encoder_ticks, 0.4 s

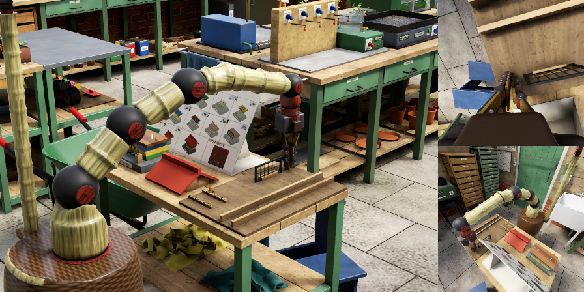R joints 5 49 10 46 0 75 95, 824 -63 41, 0 0 -100, -99 16 0, 2. Torso joints 53. Base. Camera -760 -1544 952, 60 71 -37, 76 -65 -1
2100,2601,2167,2572,2048,2898,3127,2,53,0,0,2048

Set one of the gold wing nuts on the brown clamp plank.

2101,2598,2144,2553,2048,2943,3127,0,53,0,0,2048
